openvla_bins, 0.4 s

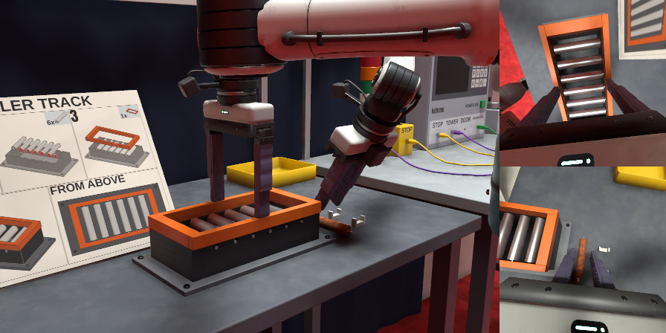R 150 63 953, -32 75 58, 77 -15 62, 34. L -19 59 840, 1 98 22, -64 -16 75, 109. Base. Camera 331, -1 -98 -22

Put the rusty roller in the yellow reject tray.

128 150 133 128 128 128 68 114 89 102 128 128 128 217 128 128 128
